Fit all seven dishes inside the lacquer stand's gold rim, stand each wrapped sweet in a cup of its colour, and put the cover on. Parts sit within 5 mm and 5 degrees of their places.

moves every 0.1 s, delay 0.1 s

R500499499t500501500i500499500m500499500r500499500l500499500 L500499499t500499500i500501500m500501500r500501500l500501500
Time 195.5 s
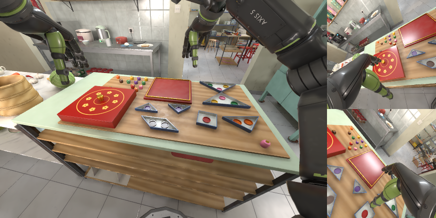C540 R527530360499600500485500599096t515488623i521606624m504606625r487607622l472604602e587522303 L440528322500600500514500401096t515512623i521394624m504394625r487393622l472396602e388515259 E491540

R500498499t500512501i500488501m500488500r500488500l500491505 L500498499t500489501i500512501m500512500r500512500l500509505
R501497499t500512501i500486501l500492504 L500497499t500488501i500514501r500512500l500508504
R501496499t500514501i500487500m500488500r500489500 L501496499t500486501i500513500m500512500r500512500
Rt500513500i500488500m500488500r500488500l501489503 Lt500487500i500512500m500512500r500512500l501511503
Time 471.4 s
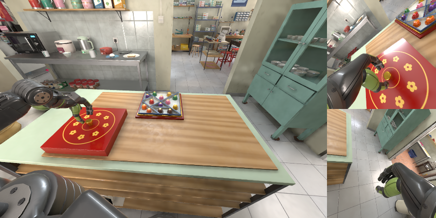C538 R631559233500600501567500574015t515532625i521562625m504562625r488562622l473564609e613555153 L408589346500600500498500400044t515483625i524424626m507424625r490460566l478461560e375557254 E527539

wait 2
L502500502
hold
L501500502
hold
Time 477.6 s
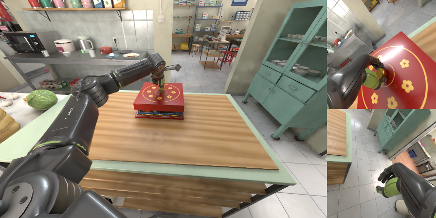C538 R631558233500600501567500574015t515532625i521562625m504562625r488562622l473564609e613555153 L499585401500600499498499400016t515467623i524436625m506437624r490457556l478458551e437549331 E527539

L499498499
Lt502484495i498510497m500506497
hold
L499500499501499500500
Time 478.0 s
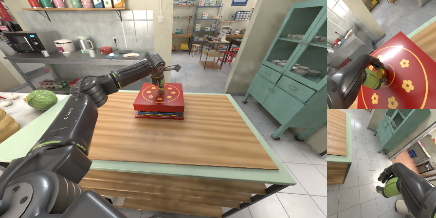C538 R631558233500600501567500574015t515532625i521562625m504562625r488562622l473564609e613555153 L499585401500600499498499400016t515468623i524437625m506437624r490457556l478458551e437549331 E527539

L499504498501499501500
L499508498501499501500
L499510498501499501500
L499508499
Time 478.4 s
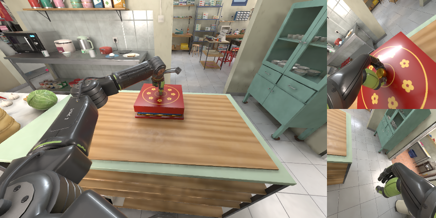C538 R631558233500600501567500574015t515532625i521562625m504562625r488562622l473564609e613555153 L498589400499600500500500400016t515468623i524437625m506437624r490457556l478458551e436551331 E527539

L499506499501499500500
hold
L499499499
hold
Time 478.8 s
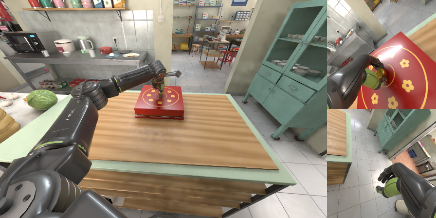C538 R631558233500600501567500574015t515532625i521562625m504562625r488562622l473564609e613555153 L498591400499600501501501400016t515468623i524437625m506437624r490457556l478458551e436552331 E527539

hold
Lt501485495
hold
L499498499
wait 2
L500498499
L501498497
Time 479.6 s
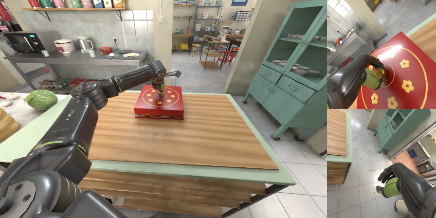C538 R631558233500600501567500574015t515532625i521562625m504562625r488562622l473564609e613555153 L498591400499600501501501400016t515468623i524437625m506437624r490457556l478458551e436552331 E527539

L502498496501500501500
L502499497502499502500
L501500499
L498500501501500501500
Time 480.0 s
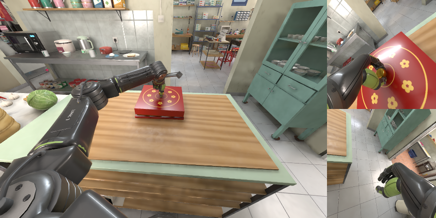C538 R631558233500600501567500574015t515532625i521562625m504562625r488562622l473564609e613555153 L499591400497600502502503400016t515468623i524437625m506437624r490457556l478458551e437552331 E527539

L496500501500500500500
L496500501499500499500
L498502501499500498500
L498503501498500498500
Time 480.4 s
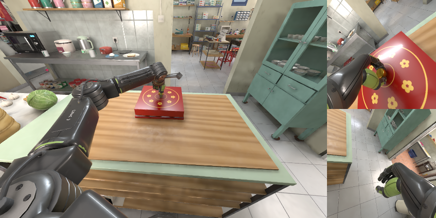C538 R631558233500600501567500574015t515532625i521562625m504562625r488562622l473564609e613555153 L498592400498600502502502400016t515468623i524437625m506437624r490457556l478458551e436553331 E527539

L499503500
L499502499499500499500
L499501498
L499499499
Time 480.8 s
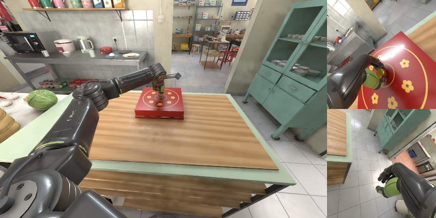C538 R631558233500600501567500574015t515532625i521562625m504562625r488562622l473564609e613555153 L498595400499600500502500400016t515468623i524436625m506437624r490457556l478458551e436553331 E527539

Lt501484495i498511496m500506498
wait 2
L499498499t501489497i499507498m500504499
L499497499t500498500i500502500m500501500
L499492499t500502500i500499500m500499500
L499486499t500503500i500497500m500497500
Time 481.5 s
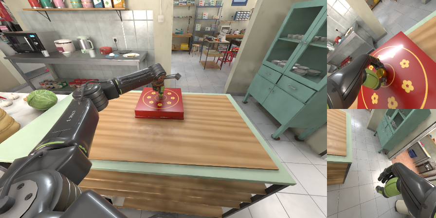C538 R631558233500600501567500574015t515532625i521562625m504562625r488562622l473564609e613555153 L498595400499600500502500400018t514469624i524436625m506437624r490457556l478458551e436553331 E527539

L499477499t500507500i500494500m500493500r500500501l500500501
L498471497t500512500i500488500m500488500r500500503l501502503e499486499
L492466491t501512500i499488500m500488500r500501504l500501503e490484496
L484466483t501507500i499494500m500494500r500502506l501502505e483486495
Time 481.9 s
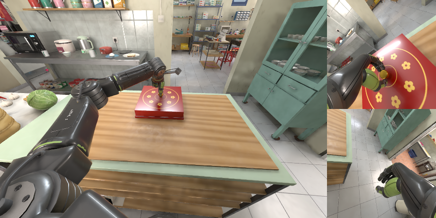C538 R631559233500600501567500574015t515532625i521562625m504562625r488562622l473564609e613555153 L498585400500600500502500400038t514479624i524426625m506426625r490458558l478459553e435548330 E527539

L475467476t500502500i499500500m500500501r500501504l500501503e473489491
L471469472t500499500i500502500m500502500r500499503e468492488
L470478470r500500502l500500502e467495486
L472484472r500500502
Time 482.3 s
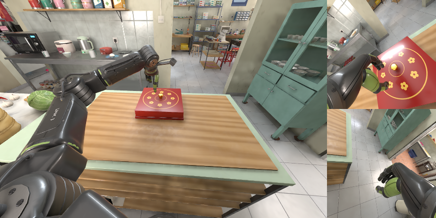C538 R631559233500600501567500574015t515532625i521562625m504562625r488562622l473564609e613555152 L487572389500600501502501400045t515483624i523423625m506423625r490458563l478461557e422545326 E527539

L478490478
L486494486r500501502l501500501
L493497493l501500501
hold
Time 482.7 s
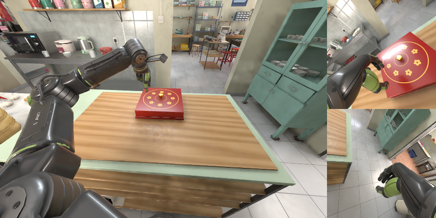C538 R631559233500600501567500574015t515532625i521562625m504562625r488562622l473564609e613555153 L479568381499600501502501400044t515483624i524424625m506424625r490459565l479461559e415545322 E527539

hold
hold
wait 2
L500500501
hold
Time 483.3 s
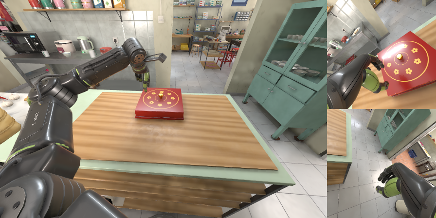C538 R631559233500600501567500574015t515532625i521562625m504562625r488562622l473564609e613555152 L479568381499600500502500400044t515483624i524424625m506424625r490460566l479461559e415545322 E527539

hold
hold
hold
hold
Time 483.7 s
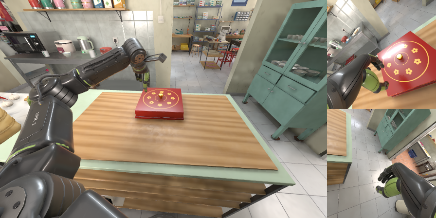C538 R631559233500600501567500574015t515532625i521562625m504562625r488562622l473564609e613555152 L479568381499600500502500400044t515483624i524424625m506424625r490460566l479461559e415545322 E527539

hold
hold
hold
hold
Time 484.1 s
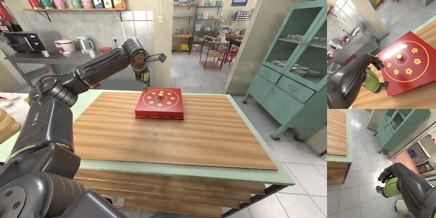C538 R631559233500600501567500574015t515532625i521562625m504562625r488562622l473564609e613555152 L479568381499600500502500400044t515483624i524424625m506424625r490460566l479461559e415545322 E527539

done
